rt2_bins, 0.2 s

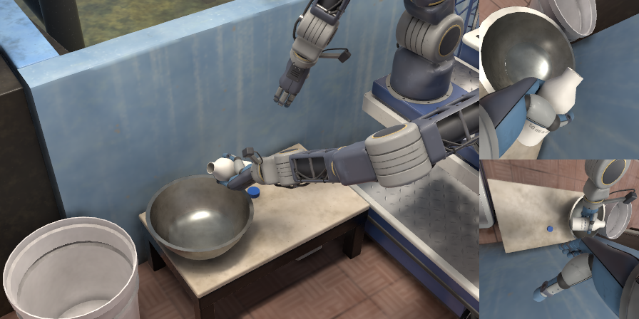R 458 -302 532, -41 -60 -68, 73 23 -64, 81, tips 13 -10 103, 18 89 104, 3 90 105, -11 90 102. L 682 -293 391, 3 -100 -4, -57 -5 82, 23, tips 13 -20 102, 18 -59 104, 3 -51 104, -11 -57 101. Camera 1274 732 1433, -40 -64 -66, -84 55 -2

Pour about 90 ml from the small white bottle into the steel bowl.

0 128 128 128 128 128 128 0 128 128 128 128 128 128 128 128 128 128 128 128 128 128 128 128 128 128 232 128 128 128 128 128 128 128 128 128 128 128 128
